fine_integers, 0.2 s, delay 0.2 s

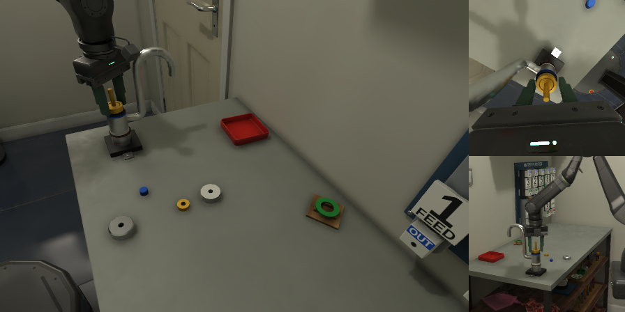R 535 -90 125, 0 0 -100, -93 -37 0, 46. Base. Camera 300 -671 481, 58 48 -66, 68 -73 7
53465,-8976,12455,26013,-17599,47,4559,0,0,0

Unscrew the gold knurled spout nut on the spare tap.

53495,-8983,12441,26308,-17136,5,559,0,0,0
